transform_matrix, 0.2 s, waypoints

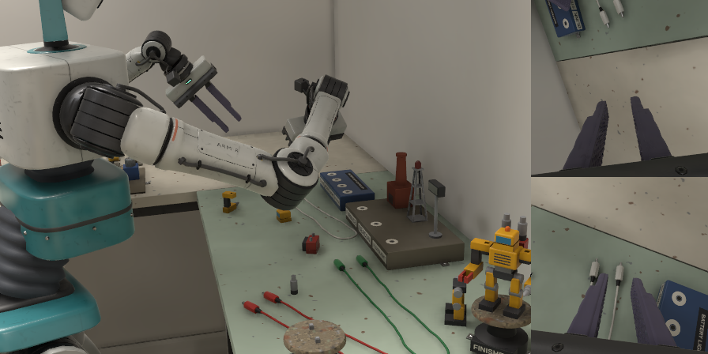R 590 -5 875, 13 62 -77, 98 -20 0, 31. L 549 209 955, 59 -22 -77, -66 41 -63, 31. Base. Camera -328 -1183 1348, 54 78 -31, 81 -59 -5
right matrix: 0.151 0.980 0.130 0.590 0.756 -0.200 0.623 -0.005 0.637 0.004 -0.771 0.875; gripper: 0.031
left matrix: -0.459 -0.661 0.594 0.549 -0.883 0.414 -0.222 0.209 -0.099 -0.626 -0.773 0.955; gripper: 0.031
base: 0.000 0.000 0.000

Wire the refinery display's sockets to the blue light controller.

right matrix: 0.153 0.979 0.133 0.591 0.757 -0.203 0.621 -0.002 0.635 0.006 -0.772 0.870
